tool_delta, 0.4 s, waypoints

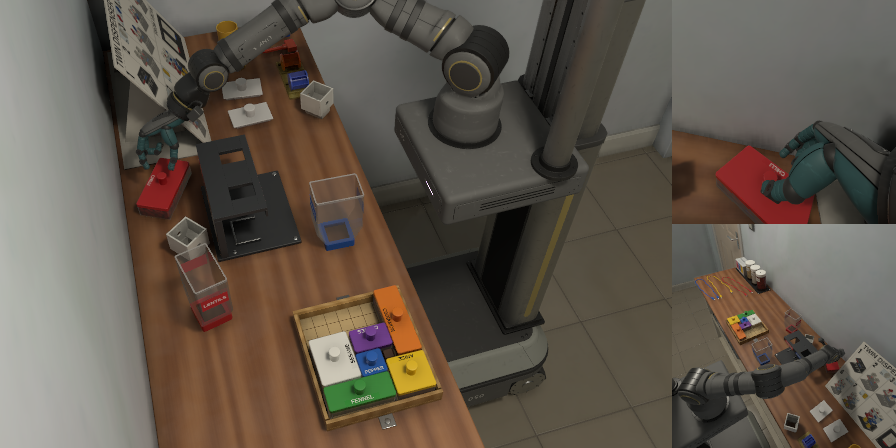R -357 1029 1012, -3 90 -44, -100 0 7, 23, tips 13 15 104, 12 64 105, 5 36 62. Base. Camera 1962, 0 77 64, 100 1 0

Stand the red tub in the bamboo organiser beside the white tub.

R500500501500500500501t500499500i500500500m500500500 B500499500
